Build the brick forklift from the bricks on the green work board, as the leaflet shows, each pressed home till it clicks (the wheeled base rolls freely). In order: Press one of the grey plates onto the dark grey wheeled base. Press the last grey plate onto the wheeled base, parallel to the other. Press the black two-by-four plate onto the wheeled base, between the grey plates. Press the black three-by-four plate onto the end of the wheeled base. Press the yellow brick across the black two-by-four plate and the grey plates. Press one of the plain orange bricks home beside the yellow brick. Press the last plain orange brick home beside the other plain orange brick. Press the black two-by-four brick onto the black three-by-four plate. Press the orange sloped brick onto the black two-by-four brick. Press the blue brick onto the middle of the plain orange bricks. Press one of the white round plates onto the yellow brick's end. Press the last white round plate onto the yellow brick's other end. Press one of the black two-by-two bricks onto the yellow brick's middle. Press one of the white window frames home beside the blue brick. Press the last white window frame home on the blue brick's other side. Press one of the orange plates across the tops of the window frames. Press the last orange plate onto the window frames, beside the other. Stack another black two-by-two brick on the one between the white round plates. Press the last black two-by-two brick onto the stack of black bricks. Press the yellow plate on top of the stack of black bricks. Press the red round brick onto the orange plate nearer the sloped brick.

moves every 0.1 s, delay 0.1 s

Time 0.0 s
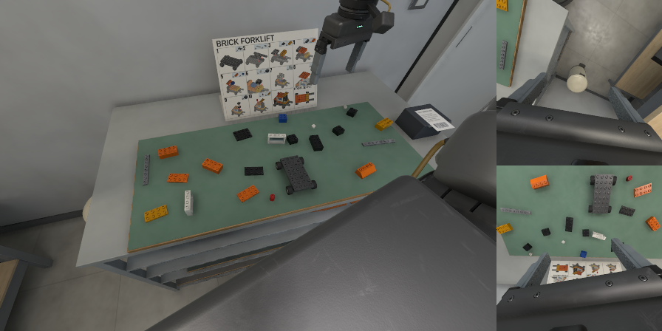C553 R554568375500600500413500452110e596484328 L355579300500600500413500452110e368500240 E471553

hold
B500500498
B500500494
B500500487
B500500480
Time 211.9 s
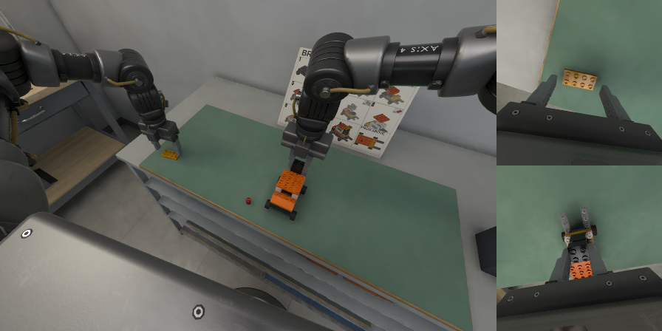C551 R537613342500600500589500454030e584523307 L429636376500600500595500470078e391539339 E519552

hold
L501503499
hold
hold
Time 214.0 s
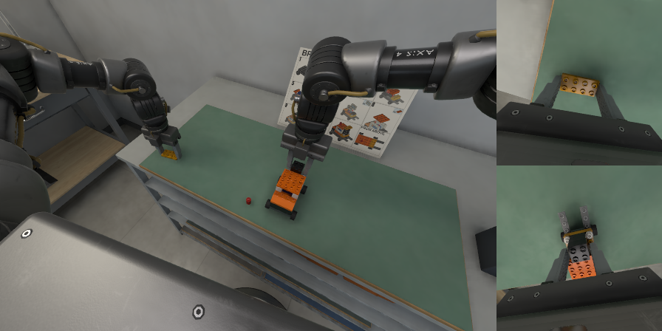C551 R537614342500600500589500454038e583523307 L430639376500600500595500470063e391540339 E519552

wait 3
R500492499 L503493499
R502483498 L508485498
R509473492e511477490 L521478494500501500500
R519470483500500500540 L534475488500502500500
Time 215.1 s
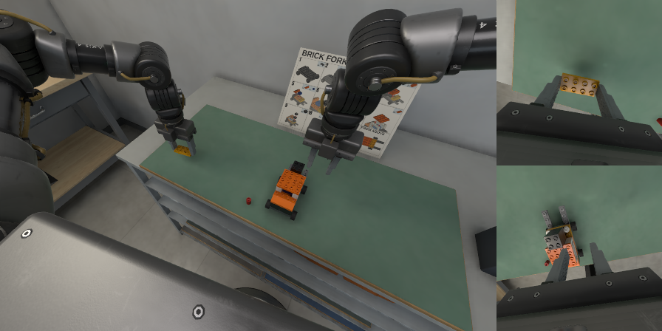C551 R552602329500600501589500454041e600510297 L451626369500600500594500466063e401533344 E519552

R547500460499500500540 L555479482500502500500
R546499460499500500540 L555479482500502500500
R546500460499500500540 L555480482500503500500e545483510
R546500460 L555480482500503500500e549475506
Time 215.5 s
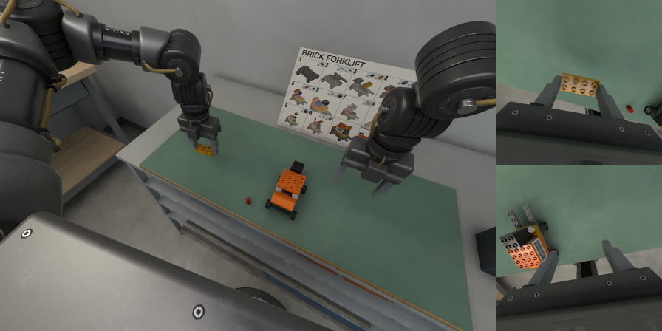C551 R570602314500600500589500454094e619510285 L472617362500600500593500463063e417527348 E519552

R546500461 L554480481e551474503
R545500460 L555480481500502500500e551477501
R543502462 L556482481500502499500e549485500
R538504467 L556484482499503499500e550489498
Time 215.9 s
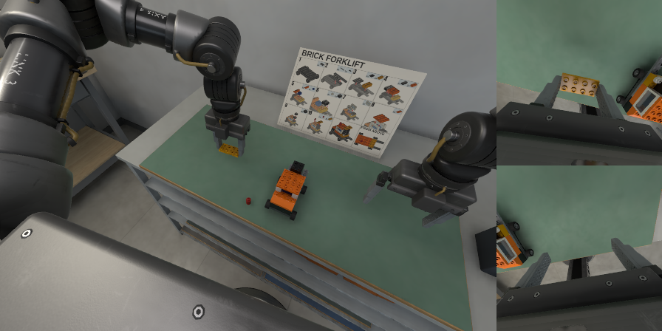C551 R587602299500600501589501454110e635511269 L493610356500600500592500460063e437518350 E519552

R530506475 L556486482500503500500e552489495
R519507484 L556488482500503500500
R510505492 L557492481
L557496482500502499500
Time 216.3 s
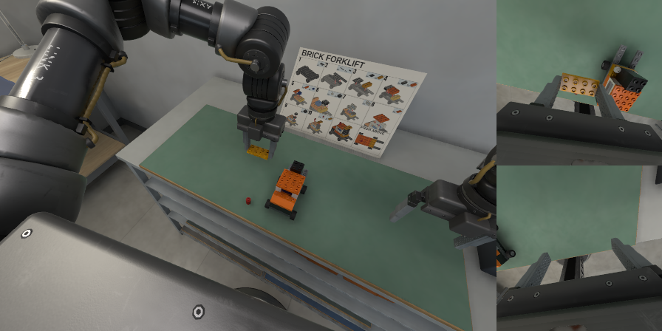C551 R596604292500600500589500454110e643514259 L515605349500600500590500457063e457515347 E519552

R500500499 L553500483500502500500
L548502484500503500500
L537506487
L525507491500502499500
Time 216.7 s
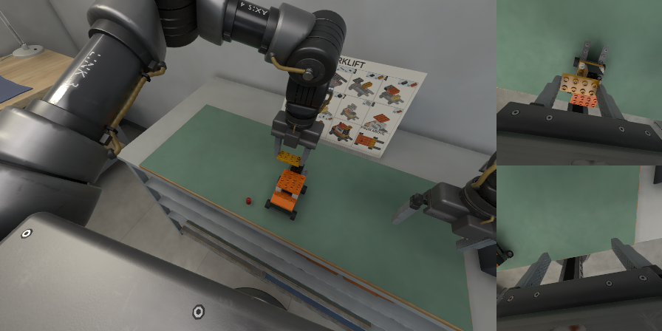C551 R596604291500600500589500454110e643514259 L535607342499600500589501454063e475517343 E519552

L512506496
hold
hold
hold
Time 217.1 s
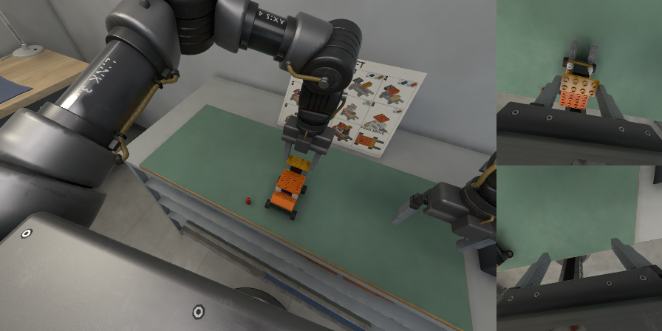C551 R596604291500600500589500454110e643514259 L537608341500600500589500454063e479518342 E519552

R500500500
L500501500
L500503501
L500504501
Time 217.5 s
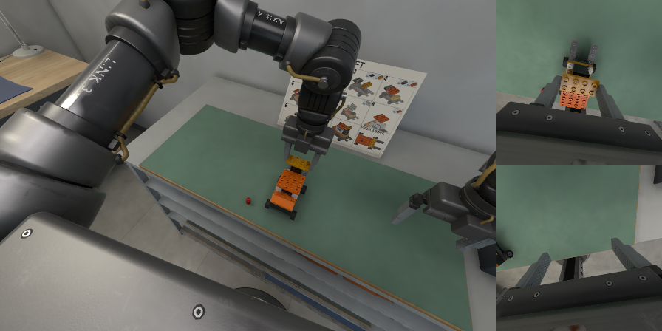C551 R596604292500600500589500454110e643514259 L537608342500600500589500454063e478519342 E519552

L500503500
L500503500
L500503500
L500503500
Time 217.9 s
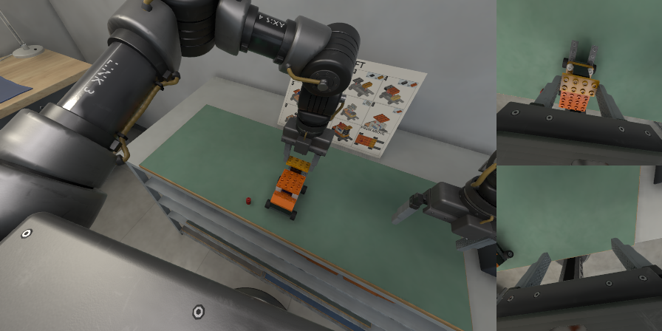C551 R596604292500600500589500454110e643514259 L537609342500600500589500454063e479520342 E519552

hold
L499501500
hold
hold
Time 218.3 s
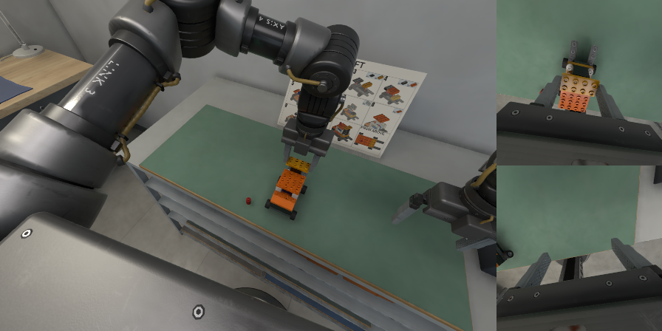C551 R596604292500600500589500454110e643514259 L537610342500600500589500454063e479520342 E519552

hold
L500503500
L500506500
L499508500
L499509500
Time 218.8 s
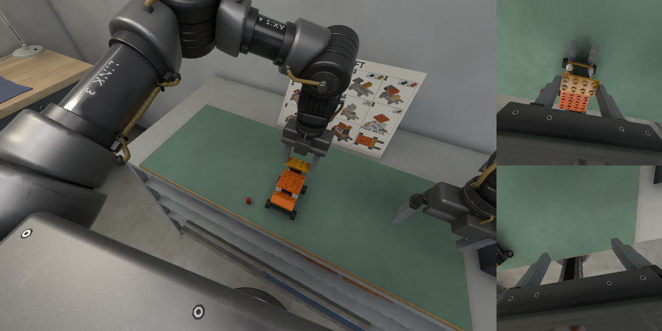C551 R596604292500600500589500454110e643514259 L537610342500600500589500454063e479520343 E519552

L500507501
hold
hold
hold
